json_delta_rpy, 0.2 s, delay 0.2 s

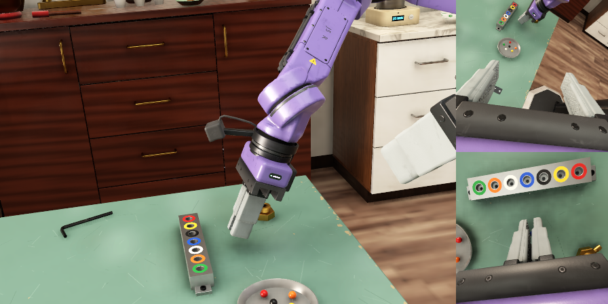R 578 -229 37, 41 1 -91, 4 -100 0, 8. L 480 136 305, 7 -78 -63, -94 -26 21, 94. Camera 690 434 431, -14 -92 -37, -98 18 -7

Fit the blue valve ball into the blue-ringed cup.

{"right": {"position": {"x": -0.1, "y": 0.0, "z": 0.7}, "grip": 0.00}}
